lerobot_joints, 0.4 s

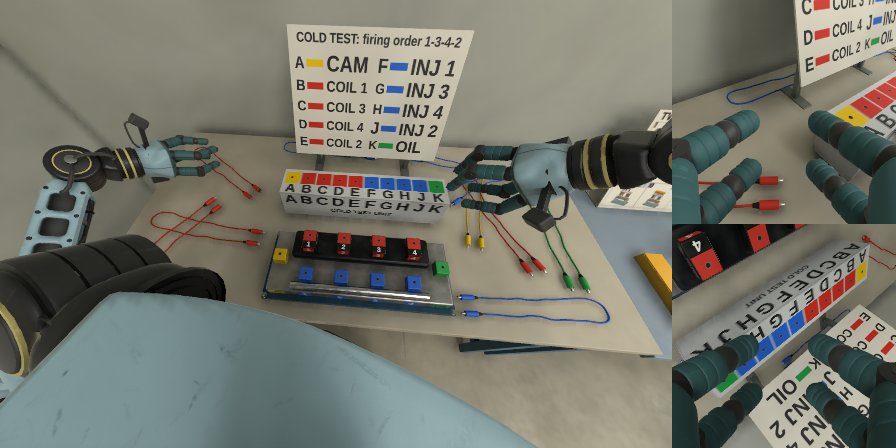R joints 79 56 -65 120 100 -67 -26, 444 -66 1097, 19 63 -75, -4 77 63, 30, tips 19 -23 131, 19 23 131, -19 23 131, -19 -23 131. L joints -44 35 62 113 -69 62 -140, 377 492 1021, 86 -36 -36, -35 -93 10, 30, tips 19 23 131, 19 -23 131, -19 -23 131, -19 23 131. Torso joints 706. Base. Head 25 58. Camera 114 30 1391, 48 22 -85, 42 -91 0
{"right_j1.pos": 79.1, "right_j2.pos": 56.5, "right_j3.pos": -64.7, "right_j4.pos": 120.1, "right_j5.pos": 100.1, "right_j6.pos": -66.5, "right_j7.pos": -26.2, "right_grip.pos": 27, "right_thumb_x.pos": 18.6, "right_thumb_y.pos": -23.4, "right_thumb_z.pos": 130.9, "right_index_x.pos": 18.6, "right_index_y.pos": 23.1, "right_index_z.pos": 131.2, "right_middle_x.pos": -18.6, "right_middle_y.pos": 23.1, "right_middle_z.pos": 131.2, "right_ring_x.pos": -18.6, "right_ring_y.pos": -23.1, "right_ring_z.pos": 131.2, "left_j1.pos": -43.5, "left_j2.pos": 34.8, "left_j3.pos": 62.3, "left_j4.pos": 113.4, "left_j5.pos": -69.3, "left_j6.pos": 61.7, "left_j7.pos": -140.3, "left_grip.pos": 27, "left_thumb_x.pos": 18.6, "left_thumb_y.pos": 22.8, "left_thumb_z.pos": 131.3, "left_index_x.pos": 18.6, "left_index_y.pos": -23.2, "left_index_z.pos": 131.1, "left_middle_x.pos": -18.6, "left_middle_y.pos": -23.2, "left_middle_z.pos": 131.1, "left_ring_x.pos": -18.6, "left_ring_y.pos": 23.3, "left_ring_z.pos": 131.1, "t1.pos": 705.7, "forward.pos": 0.0, "left.pos": 0.0, "turn_left.pos": 0.0, "pan.pos": 24.6, "tilt.pos": 58.1}

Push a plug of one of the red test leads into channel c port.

{"right_j1.pos": 79.1, "right_j2.pos": 56.4, "right_j3.pos": -64.8, "right_j4.pos": 119.9, "right_j5.pos": 100.1, "right_j6.pos": -66.5, "right_j7.pos": -26.2, "right_grip.pos": 27, "right_thumb_x.pos": 18.6, "right_thumb_y.pos": -23.1, "right_thumb_z.pos": 130.2, "right_index_x.pos": 18.6, "right_index_y.pos": 22.7, "right_index_z.pos": 131.3, "right_middle_x.pos": -18.6, "right_middle_y.pos": 22.7, "right_middle_z.pos": 131.3, "right_ring_x.pos": -18.6, "right_ring_y.pos": -22.7, "right_ring_z.pos": 131.3, "left_j1.pos": -48.1, "left_j2.pos": 27.1, "left_j3.pos": 67.2, "left_j4.pos": 114.3, "left_j5.pos": -70.0, "left_j6.pos": 57.8, "left_j7.pos": -147.4, "left_grip.pos": 27, "left_thumb_x.pos": 18.6, "left_thumb_y.pos": 23.0, "left_thumb_z.pos": 131.3, "left_index_x.pos": 18.6, "left_index_y.pos": -23.3, "left_index_z.pos": 131.0, "left_middle_x.pos": -18.6, "left_middle_y.pos": -23.3, "left_middle_z.pos": 131.0, "left_ring_x.pos": -18.6, "left_ring_y.pos": 23.0, "left_ring_z.pos": 131.1, "t1.pos": 705.5, "forward.pos": 0.0, "left.pos": 0.1, "turn_left.pos": 0.0, "pan.pos": 24.6, "tilt.pos": 58.1}
